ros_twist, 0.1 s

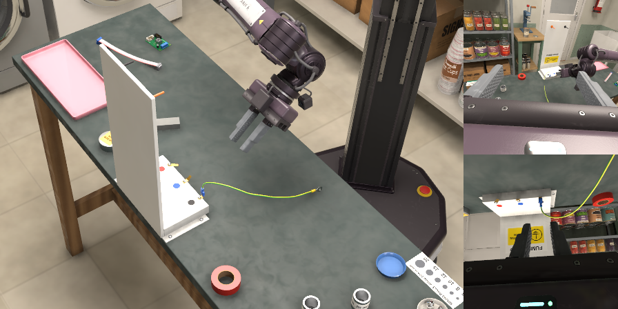R 488 -345 134, 53 -53 -66, 71 71 0, 28. L 489 110 432, 33 -93 -16, -94 -34 4, 110. Camera 1581 -221 1242, -69 -9 -72, -15 99 2

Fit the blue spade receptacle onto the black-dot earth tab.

finished: true
